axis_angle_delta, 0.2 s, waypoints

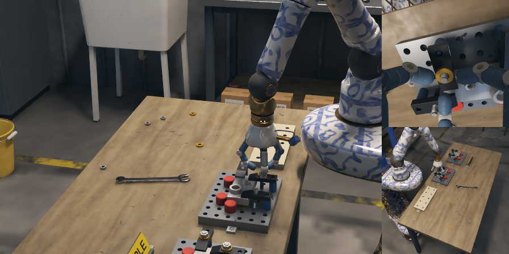R 308 251 83, 0 -2 -100, 68 73 -2, 31, tips 0 -23 132, 21 11 133, -21 12 133. Base. Camera 62 1723 944, 26 -86 -44, -96 -28 -2

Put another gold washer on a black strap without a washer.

position: 1.2 -1.3 2.1; rotation: -0.02 0.00 -1.00 0.5; gripper: 3.3; thumb: 0.0 -0.1 0.0; index: 0.0 0.0 0.0; middle: 0.0 0.0 0.0
base: 0.0 0.0 0.0
